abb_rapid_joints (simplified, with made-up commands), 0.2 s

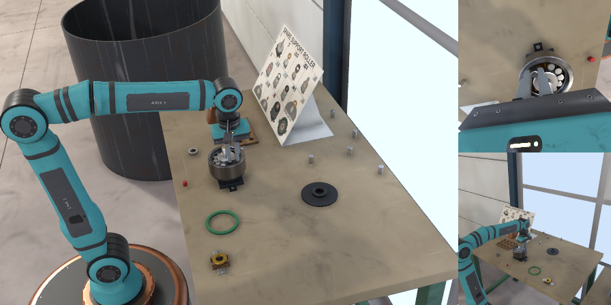R joints 0 -13 113 0 80 -90, 524 2 104, 0 0 -100, -100 0 0, 14. Base. Camera 344 -1288 1063, 11 80 -59, 98 -20 -10
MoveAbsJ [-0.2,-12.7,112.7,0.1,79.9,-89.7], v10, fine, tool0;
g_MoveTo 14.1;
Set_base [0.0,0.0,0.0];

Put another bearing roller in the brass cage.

MoveAbsJ [-0.2,-12.6,112.7,0.1,80.0,-89.8], v10, fine, tool0;
g_MoveTo 29.1;
Set_base [0.0,-0.2,0.0];
